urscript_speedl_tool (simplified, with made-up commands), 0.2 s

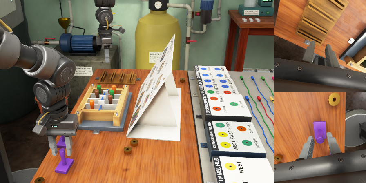R -238 560 706, 0 100 0, -100 0 4, 34. L -156 503 1340, 0 100 0, 19 0 -98, 27. Base. Camera 624, -1 45 89, 100 2 0

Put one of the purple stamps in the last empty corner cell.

right: speedl(in_tool([0.001, 0.001, 0.020, 0.04, -0.03, 0.00]), a=5)
right: rq_move(176)
left: speedl(in_tool([0.000, 0.000, 0.000, 0.00, 0.00, 0.00]), a=5)
left: rq_move(192)
set_base([0.000, 0.000, 0.00])
